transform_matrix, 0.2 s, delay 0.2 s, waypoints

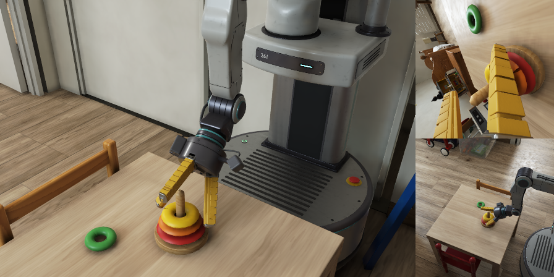R 599 50 525, 81 7 -58, -58 -5 -81, 101. Camera 1059 462 1067, -69 -50 -52, -59 81 0
matrix: 0.089 -0.580 0.809 0.599 -0.996 -0.051 0.073 0.050 -0.001 -0.813 -0.583 0.525; gripper: 0.101

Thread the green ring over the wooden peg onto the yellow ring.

matrix: 0.091 -0.576 0.812 0.599 -0.996 -0.055 0.072 0.049 0.003 -0.815 -0.579 0.544
